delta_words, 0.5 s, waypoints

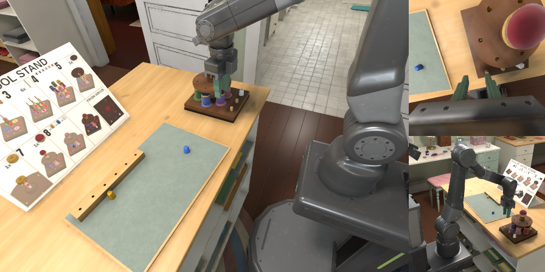R 29 419 616, 0 100 0, 58 -1 82, 34. Base. Camera 541, -5 71 70, 100 6 0

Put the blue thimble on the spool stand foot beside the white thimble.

R left 107 down 39 near 138 tipaway 0 B500500500
